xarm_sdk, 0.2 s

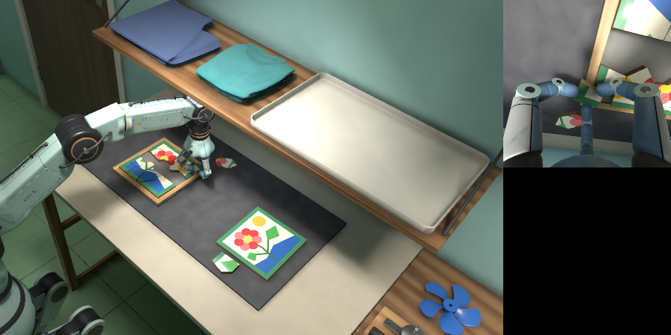R 618 -176 44, -1 0 -100, 30 95 0, 30, tips 0 -22 132, 20 11 132, -21 11 132. Base. Camera -202 -1010 1178, 58 44 -69, 66 -75 7
arm.set_servo_cartesian([617.9, -176.0, 44.4, 180.0, -0.5, 162.2])
arm.set_gripper_position(179)
arm.move_thumb(0.0, -22.4, 131.7)
arm.move_index(20.3, 11.0, 132.2)
arm.move_middle(-20.5, 11.2, 132.3)
base.move(0.0, 0.0, 0.0)

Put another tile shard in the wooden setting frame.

arm.set_servo_cartesian([629.5, -153.8, 44.4, 179.6, -0.1, 171.2])
arm.set_gripper_position(90)
arm.move_thumb(0.0, -16.5, 128.6)
arm.move_index(9.1, 6.2, 125.2)
arm.move_middle(-8.6, 6.3, 125.3)
